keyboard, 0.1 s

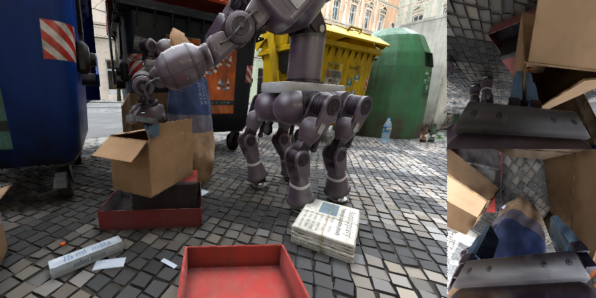R -389 -62 1228, 0 100 0, -47 0 88, 94. L -246 135 787, 5 96 29, -92 -7 39, 3. Camera 529, 1 23 97, 100 -3 0

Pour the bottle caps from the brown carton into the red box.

L> r7 x3
